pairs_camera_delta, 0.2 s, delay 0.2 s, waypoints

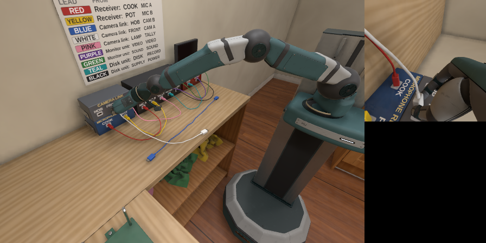R -286 -51 754, -56 11 82, -71 44 -54, 6, tips 15 33 124, 15 62 125, 7 45 63. Base. Camera 540, 0 -79 -62

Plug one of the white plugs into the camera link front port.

position x=-3 y=+0 z=+2 rotation rx=+0.0 ry=-0.4 rz=-0.1 grip=-6 thumb thumb_x=+1 thumb_y=+11 thumb_z=-4 index index_x=+2 index_y=-12 index_z=-4 middle middle_x=+0 middle_y=+0 middle_z=+0 | base forward=+0 left=+0 turn_left=+0.0
